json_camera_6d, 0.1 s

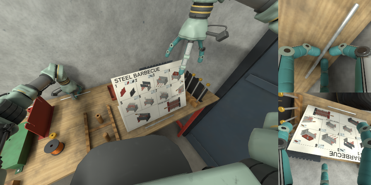R 186 -134 411, 0 70 72, -99 12 -12, 142, tips 0 -82 147, 71 41 147, -71 41 147. L -467 22 715, -8 57 81, -99 -12 -1, 22, tips 0 19 132, 16 -9 132, -17 -10 133. Base. Camera 1351, 0 -69 -72
{"right": {"position": [0.186, -0.134, 0.411], "rotation": [0.165, 0.709, -0.685, -0.986, 0.117, -0.115], "gripper": 0.142, "thumb": [0.000, -0.082, 0.147], "index": [0.071, 0.041, 0.147], "middle": [-0.071, 0.041, 0.147]}, "left": {"position": [-0.467, 0.022, 0.715], "rotation": [-0.090, 0.810, -0.580, -0.993, -0.118, -0.011], "gripper": 0.022, "thumb": [0.000, 0.019, 0.132], "index": [0.016, -0.009, 0.132], "middle": [-0.017, -0.010, 0.133]}, "base": [0.000, 0.000, 0.000]}

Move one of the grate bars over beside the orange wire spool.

{"right": {"position": [0.186, -0.134, 0.411], "rotation": [0.165, 0.709, -0.685, -0.986, 0.118, -0.115], "gripper": 0.142, "thumb": [0.000, -0.082, 0.147], "index": [0.071, 0.041, 0.147], "middle": [-0.071, 0.041, 0.147]}, "left": {"position": [-0.467, 0.021, 0.715], "rotation": [-0.089, 0.810, -0.580, -0.993, -0.117, -0.012], "gripper": 0.014, "thumb": [0.000, 0.014, 0.132], "index": [0.013, -0.007, 0.133], "middle": [-0.013, -0.007, 0.133]}, "base": [0.000, 0.000, 0.000]}
